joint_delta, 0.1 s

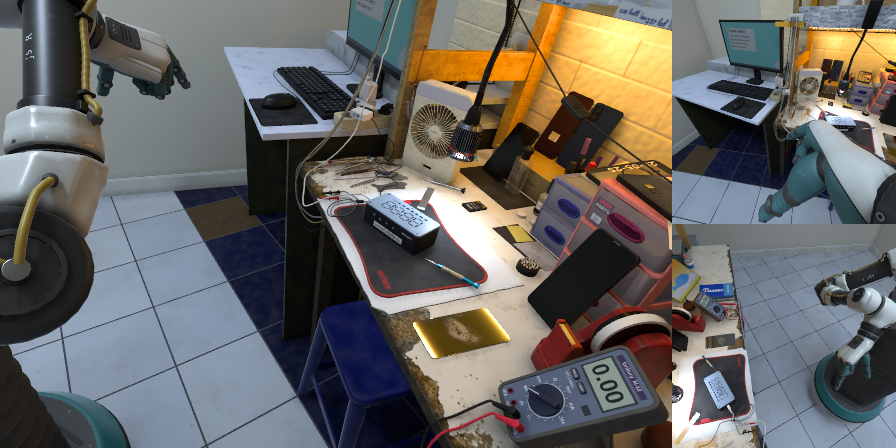R joints 15 44 137 -149 90 -101, 442 -192 255, 38 43 -82, 78 -62 4, 72, tips 15 -12 123, 15 105 124, 6 43 74, -10 40 66, -21 38 61. Torso joints 324. Camera 9 -711 467, 75 31 -58, 44 -89 9

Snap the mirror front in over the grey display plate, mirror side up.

R472521477536429588499t500500500i500500500m500500500r500500501l500501499
